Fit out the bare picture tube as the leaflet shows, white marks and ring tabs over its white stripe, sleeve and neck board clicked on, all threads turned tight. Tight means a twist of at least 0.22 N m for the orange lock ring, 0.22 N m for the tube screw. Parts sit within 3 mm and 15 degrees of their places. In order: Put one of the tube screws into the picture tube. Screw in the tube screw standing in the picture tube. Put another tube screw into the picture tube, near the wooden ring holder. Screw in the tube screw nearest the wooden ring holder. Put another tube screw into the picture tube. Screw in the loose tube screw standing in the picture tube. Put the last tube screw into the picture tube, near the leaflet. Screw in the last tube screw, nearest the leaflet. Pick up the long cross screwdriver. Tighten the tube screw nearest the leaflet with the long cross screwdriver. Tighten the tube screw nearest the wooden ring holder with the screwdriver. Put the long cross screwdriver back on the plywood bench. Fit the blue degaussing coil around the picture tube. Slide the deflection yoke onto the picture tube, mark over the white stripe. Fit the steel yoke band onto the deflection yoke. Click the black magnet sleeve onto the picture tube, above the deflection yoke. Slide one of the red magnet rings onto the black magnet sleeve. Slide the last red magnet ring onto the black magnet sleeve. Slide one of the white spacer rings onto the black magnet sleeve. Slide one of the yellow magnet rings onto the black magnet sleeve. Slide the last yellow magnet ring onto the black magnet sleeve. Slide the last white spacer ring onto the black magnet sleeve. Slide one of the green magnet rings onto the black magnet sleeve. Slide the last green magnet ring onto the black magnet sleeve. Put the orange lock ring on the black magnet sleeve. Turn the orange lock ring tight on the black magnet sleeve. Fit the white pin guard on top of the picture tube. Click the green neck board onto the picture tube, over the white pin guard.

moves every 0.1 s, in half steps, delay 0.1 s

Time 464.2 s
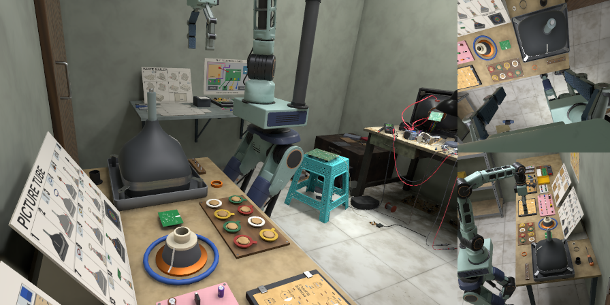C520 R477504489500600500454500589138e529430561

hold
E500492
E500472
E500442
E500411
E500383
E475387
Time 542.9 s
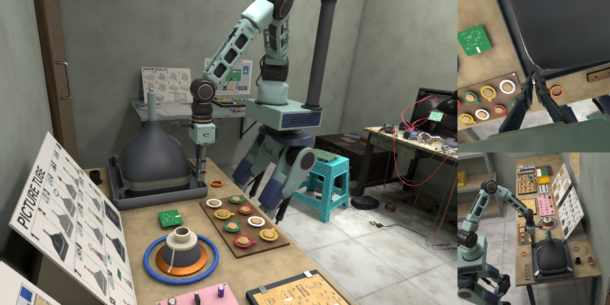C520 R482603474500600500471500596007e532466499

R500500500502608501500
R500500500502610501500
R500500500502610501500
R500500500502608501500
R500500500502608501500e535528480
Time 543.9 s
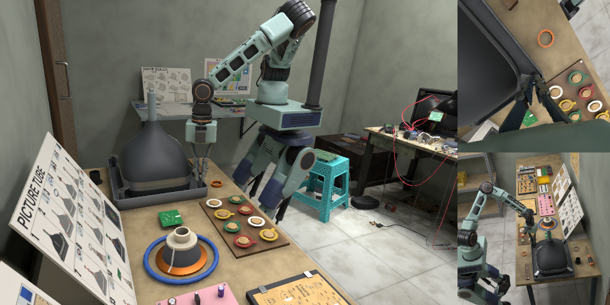C520 R482603474500600500600500501007e548478489

hold
R502500501500492500507
R502500501500452500500e494494504
R499502502500412500500
R497502501500394500500
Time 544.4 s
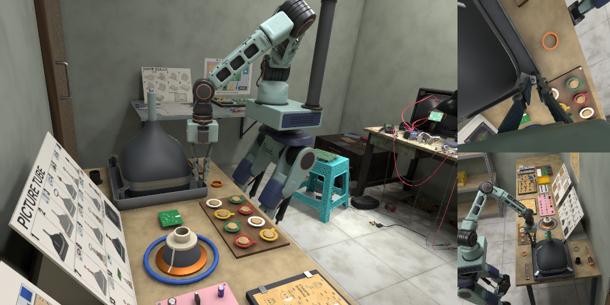C520 R482603474500600500597500526015e548477490

R500500500501390498500
R501500498500390500500e471478517
R501500498498390499500
R500500500500392500500
R497500501500392500500e469480518
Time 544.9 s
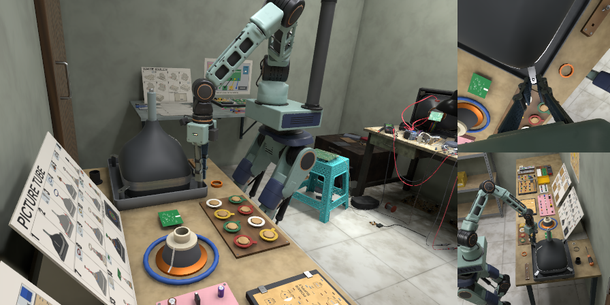C520 R482603474500600500526500597015e539470495

R500500500501392498500
R500500500501390498500
R500500500498390499500
R500500500498390499500e466484523
R500500500500392500500
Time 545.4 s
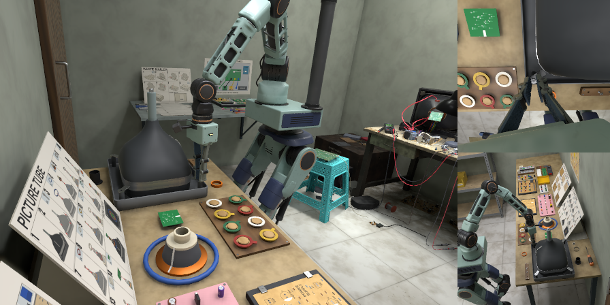C520 R482603474500600500429500571015e530464501

R500500500500392500500
R500500500501392498500
R500500500501390498500
R500500500498392499500e469492520
R500500500498392499500
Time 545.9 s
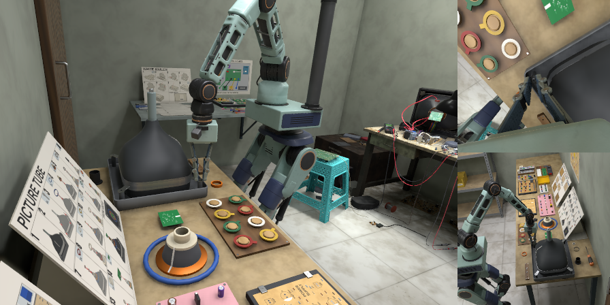C520 R482603474500600500403500474015e520461507

R500500500500392500500
R498500499500390500500
R500500500500392500500
R500500500500390500500
R500500500499390497500
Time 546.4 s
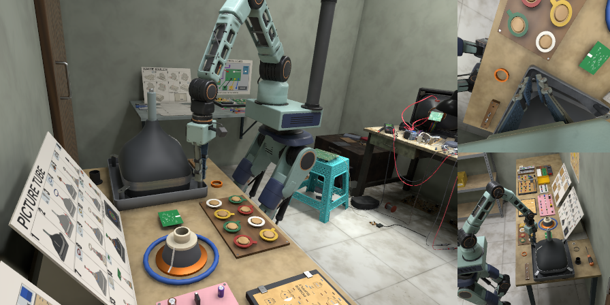C520 R482603474499600500475500403015e511460513

R499500502499408497492e472502519
R499500502500486500500
R503500499500566500500
R501500498500604500500
R500500500500610500500
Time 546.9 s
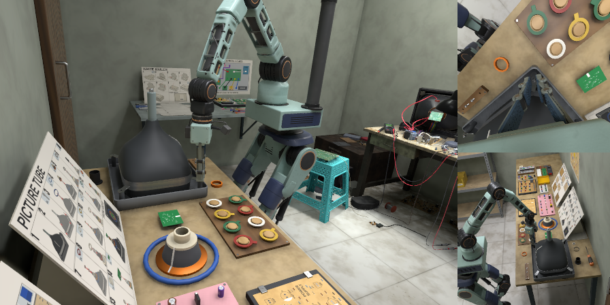C520 R482603474500600500488500401015e508460515

R500500500502608501500
R502500501502608501500
R502500501502608501500e541504472
R502500501502610501497
R502500501502610501500
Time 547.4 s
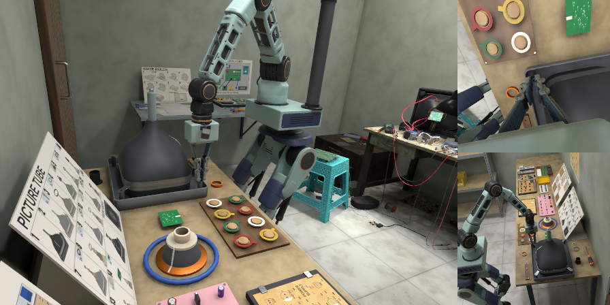C520 R482603474500600500408500461008e517460509

R502500501500608500500
R502500501500606500500e538512474
R502500501502608501500
R502500501502608501500
R502500501502608501500
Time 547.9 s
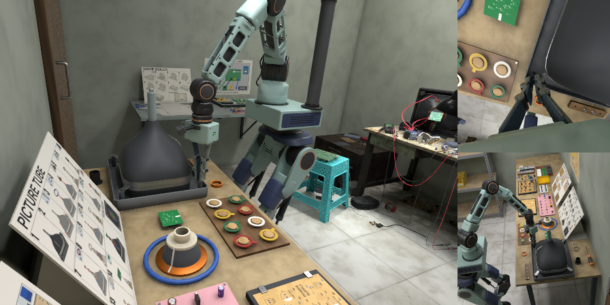C520 R482603474500600500420500560008e527463502

R502500501501610498500
R502500501500608500500e536522478
R502500501502608501500
R502500501502608501500
R502500501500608500500
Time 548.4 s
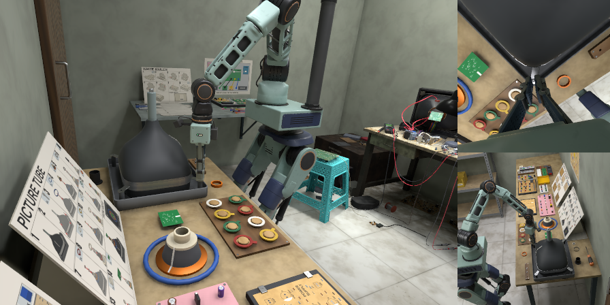C520 R482603474500600500512500599008e537468496

R502500501500610500500e534528477
R502500501503610499500
R502500501503610499500
R502500501502610501500
R502500501502600501500e530526486
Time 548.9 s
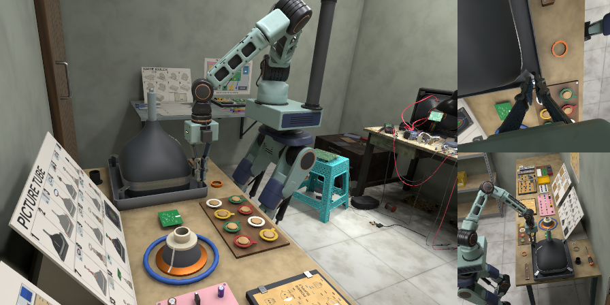C520 R482603474500600500592500538008e545475491

R502500501500560500500
R502500501500520500500
hold
hold
R500500500500452500507
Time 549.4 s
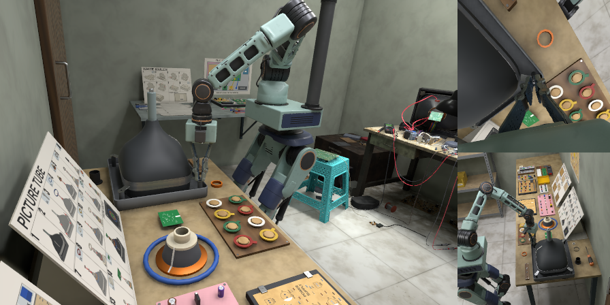C520 R482603474500600500600500501008e549478489

R502500501500406500500
R500500500500388500500e475476514
R500500500500388500500
R500500500500390500500
R500500500500390500500e469478518
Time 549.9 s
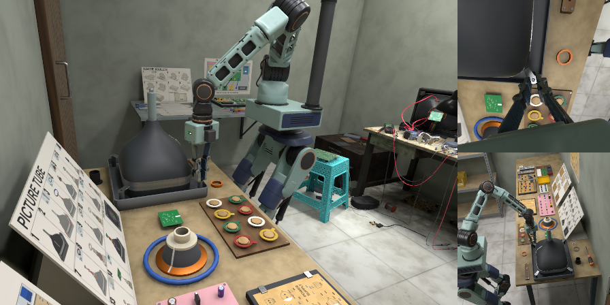C520 R482603474500600500563500577015e543473492

R500500500500390500500
R500500500501390498500
R499500502501392498500e466482519
R500500500498394499500
R501500498498392499500
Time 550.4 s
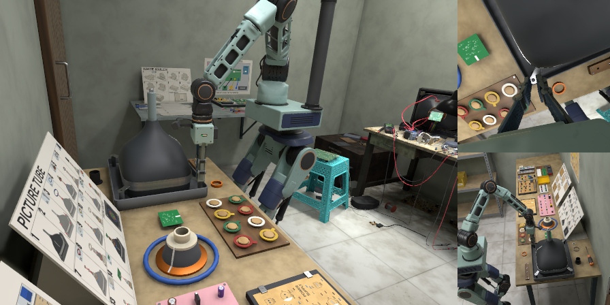C520 R482603474500600500465500594015e534467498

R497500501500390500500e468486519
R498500499500392500500
R502500501500392500500
R500500500500390500500
R500500500501392498500
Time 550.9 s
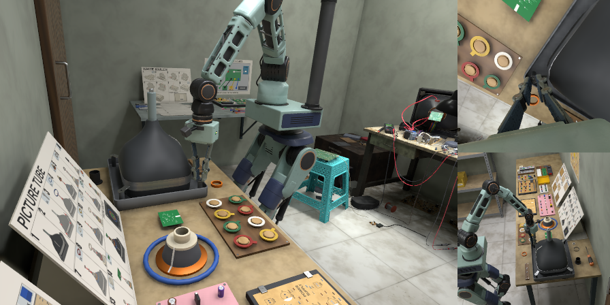C520 R482603474499600500401499517015e525462504

R500500500501392498500e467494521
R500500500498408499492
R500500500498484499500
R500500500500566500500
R503500499502602501500e539510473
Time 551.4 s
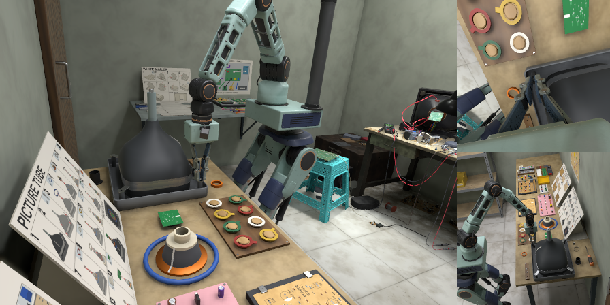C520 R482603474500600500407500462008e518461509

R502500501500610500500
R500500500500610500497
R500500500500608500500e539516473
R500500500502608501500
R500500500502608501500
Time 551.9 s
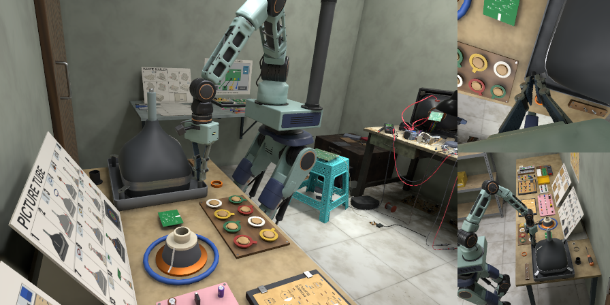C520 R482603474500600500421500561008e527463502

R500500500502608501500
R500500500500608500500
R500500500500608500500e537522476
R500500500502608501500
R500500500502608501500
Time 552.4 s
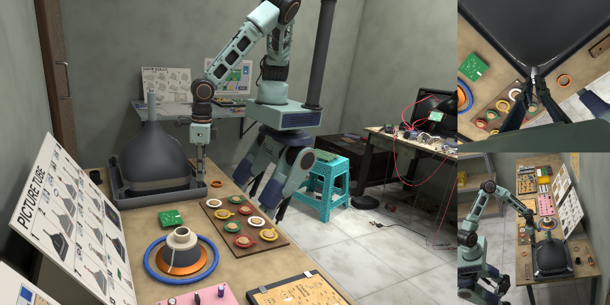C520 R482603474501600500513500599008e537468496

R500500500502608501500
R500500500502608501500e534528481
R500500500502608501500
R502500501502608501500
R502500501502600501510e528526485
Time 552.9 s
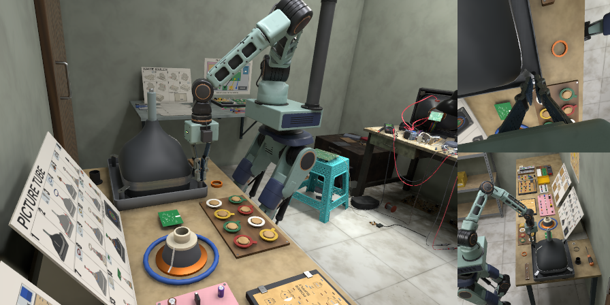C520 R482603474500600500592500539008e545475491

R502500501502564501500
hold
R497502501500502500500
hold
hold
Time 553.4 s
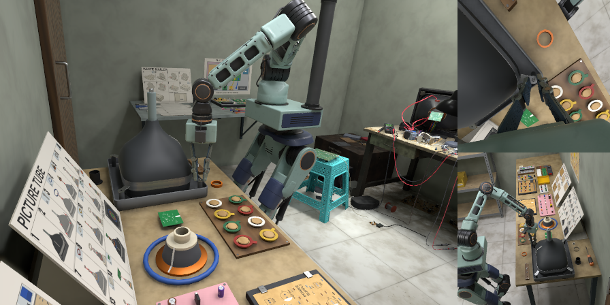C520 R482603474500600500600500501018e549479489

R505486507500494500500
R514472516500488500500
R528472530500478500500
R536486543500470500500
R538494553500466500500e516460526
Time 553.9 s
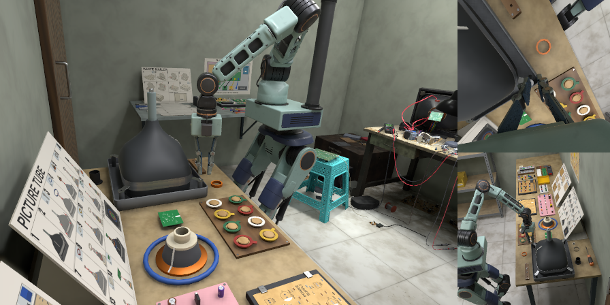C520 R486598479500600500599500514018e551473492

R536494557500464500500
R531496558500464500500
R526498560501466498500
R520498562503466499500
R516498566503464499500
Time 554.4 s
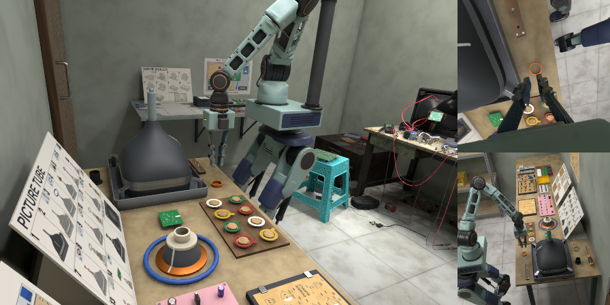C520 R495597495500600500589500546018e552461500

R507500566500464500500e474472525
R500502567500466500500e466476523
R492502565501466498500
R484502562501466498500
R475502562500464500500
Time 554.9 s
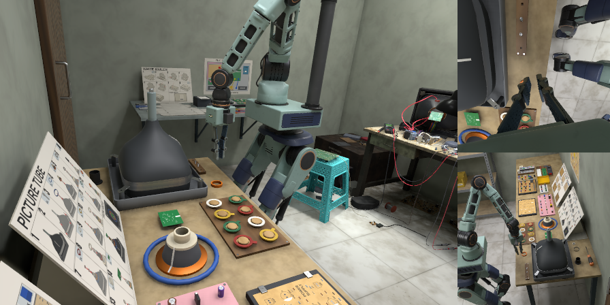C520 R495597513500600500569500573018e543453508

R472502560500464500500
R465504556502464501500
R458506552502464501500
R453506548500466500500e447508511
R451506544500466500500e450512510
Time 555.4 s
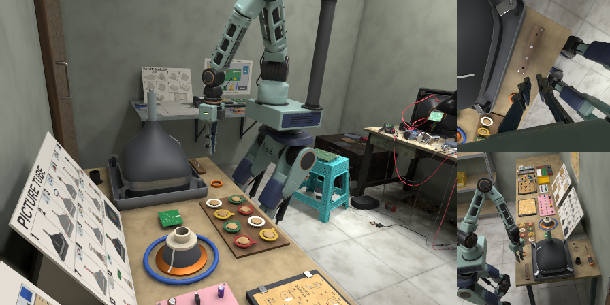C520 R485598529500600500540500592018e526451515

R449506539500466500500e450512515
R449508535502466501500e451512513
R455508527502470501500
R467508517500480500500
R482506509500490500500
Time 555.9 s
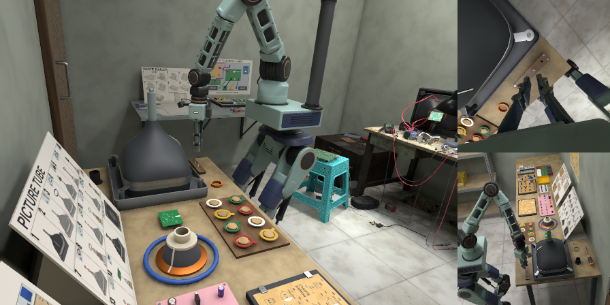C520 R472600538500600500511500599018e513454518

hold
R500500500
hold
R500502500
R500516500
R500534500
